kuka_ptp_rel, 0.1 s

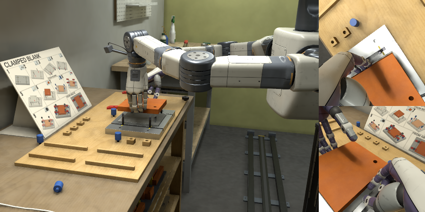R joints 65 67 -68 108 86 -45 35, 554 -215 96, -9 49 -87, 98 21 2, 3, tips 15 34 124, 16 60 125, 6 44 74, -10 40 66, -21 39 60. L joints 88 2 -78 60 87 -94 139, 603 -99 134, -11 -69 -72, -10 -71 70, 96, tips 15 11 123, 21 -104 125, 4 -105 125, -13 -104 122, -28 -103 103. Torso joints 667. Base. Camera 493 1222 494, 2 -96 -29, -100 -3 3

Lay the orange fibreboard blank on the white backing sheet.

R: PTP_REL {A1 -0.45, A2 0.12, A3 -0.11, A4 0.10, A5 -0.22, A6 0.50, A7 -0.08}
R: GRIP(6.4)
L: PTP_REL {A1 -0.34, A2 0.04, A3 -0.07, A4 0.17, A5 -0.13, A6 0.18, A7 0.13}
L: GRIP(85.1)
